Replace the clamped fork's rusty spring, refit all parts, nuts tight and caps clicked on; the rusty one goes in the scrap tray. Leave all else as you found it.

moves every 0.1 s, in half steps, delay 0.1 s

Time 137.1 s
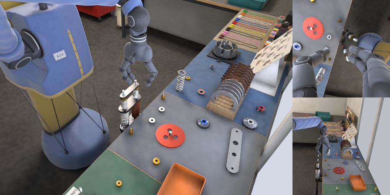C544 R496643427501600500407501538052t500457677i515532678m485532678e392541392

R462506526501530502500t500501500
R470524523501522502500t500503499i500495499m500495499
R482538516501512502500t500505500i500499500m500499500
R493546508501506502500t500506499i500497499m500497499
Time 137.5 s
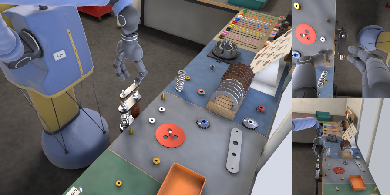C544 R488646432501600500417501555042t500464676i515529678m485528678e388542388

R498550504t500501500i500501500m500502500
R500546503t500502500e515520486
R498540504e513516490
R498528504e510518490
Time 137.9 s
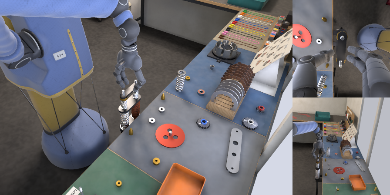C544 R488658432500600500418500557038t500468676i515528678m485529678e391547384

R500520503
R500514503
hold
hold
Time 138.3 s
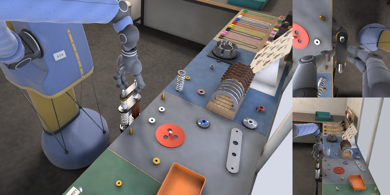C544 R488662433500600501418500557037t500469676i515529678m485529678e393550382

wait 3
Rt500504500i500496500m500496500
hold
Rt500504500
Rt500504500i500496500m500496500
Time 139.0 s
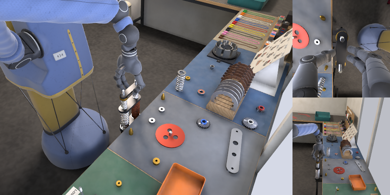C544 R488662433500600501418500557032t500472676i515526678m485527678e393550382

Rt500504500i500496500m500496500
Rt500504500i500496500
Rt500499500i500501500m500496500
Rt500503499i500498500m500498500
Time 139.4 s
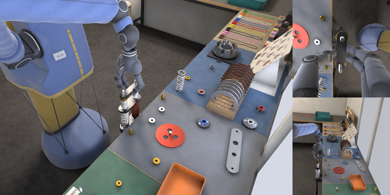C544 R488662433500600501418500557025t500475677i515523678m485524678e393550382

Rt500508497i500495498m500495498
Rt500513495i500491497m500493497
R500492503t500511496
R500478503t500511497m500492498
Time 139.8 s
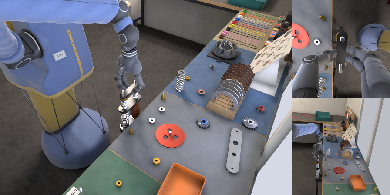C544 R488662433500600501418500557023t500477676i515523678m485523677e393550382

R500460503
R500438503
R508430501
R526442498e504474529
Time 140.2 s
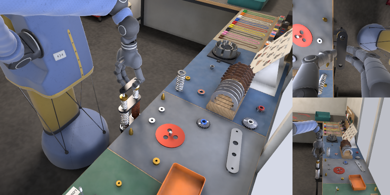C544 R488652432500600501418500557023t500477676i515523678m485523678e390547384

R547468493
R563506488
R571538482
R573552481497500500500
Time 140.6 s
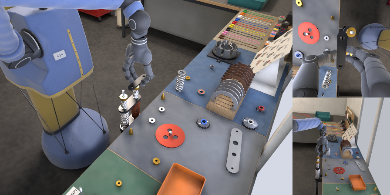C544 R500649430500600501418499557023t500477676i515523678m485523678e395544390

R572558483e569532509
R565564487e562538503
R556574488e558546494
R543584490e553552488
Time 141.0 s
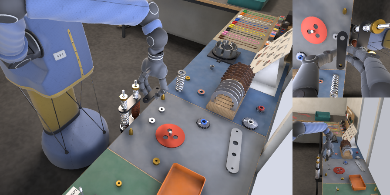C544 R515664425499600500418499557023t500477676i515523678m485523678e410551392

R528586494e542552483
R516584498e534550479
R506572501e524544479
R501552502e515532484
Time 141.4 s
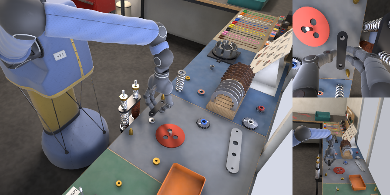C544 R521683424499600500418500557023t500477676i515523678m485523678e421562390

R500530503
R498510504
hold
hold
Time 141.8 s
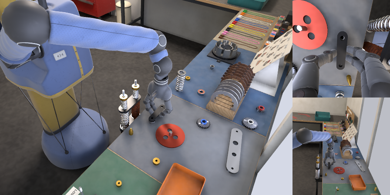C544 R521689424500600499418500557023t500477676i515523678m485523678e423566388

hold
R500500503502500499500
R500502503
R498504501
R500506503
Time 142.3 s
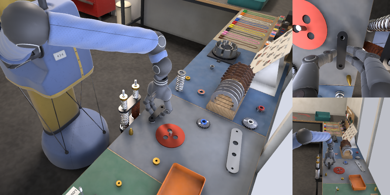C544 R521690424500600500418500557023t500477676i515523678m485523678e423567387

R500506503
R500506503
R500496503
hold
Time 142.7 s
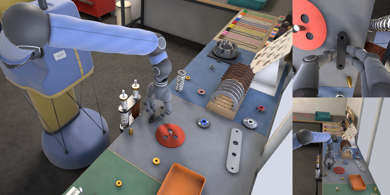C544 R521691424500600500418500557023t500477676i515523677m485523678e423568386

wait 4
Rt500509497i500493499m500493498
Rt500504499i500497499m500497499
Rt500499500i500501500m500501500
Rt500498500i500502500m500502500
Rt500497500i500503500m500503500
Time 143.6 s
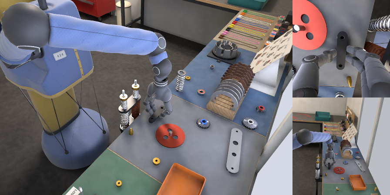C544 R521691424500600500418500557026t500475677i515524678m485524678e423567386

Rt500496500i500504500m500504500
Rt500493500i500506500m500506500
hold
hold
hold
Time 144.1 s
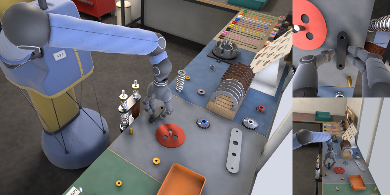C544 R521691424500600500418500557038t500469677i515529678m485530678e423567386

hold
R498486501
R498468501
R496444505
R492426509
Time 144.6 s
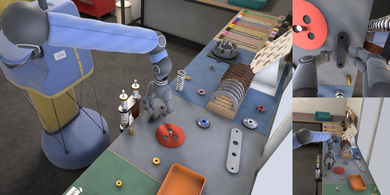C544 R521688424500600500418500557041t500468677i515531678m485531678e422566387

R484414515e472458516
R474412519e468454517
R460414527e461456514
R452418536e457458512
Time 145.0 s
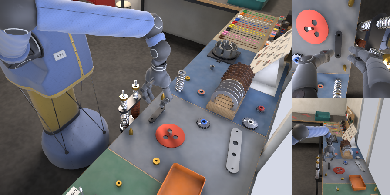C544 R517671426501600500418501557041t500468677i515531678m485531678e415557390

R444420542
R440420543
R440428543
R444440539500500503500
